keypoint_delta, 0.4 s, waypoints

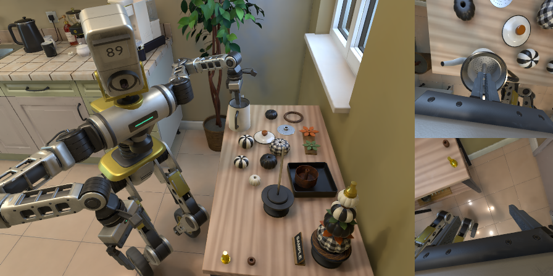R -237 667 392, 29 96 -8, -27 0 -96, 108. L 96 683 1130, 10 99 -2, -23 0 -97, 6. Base. Camera 831, -5 62 78, 100 8 0

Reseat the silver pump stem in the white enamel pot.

R500500500 L513495497481501509479501501
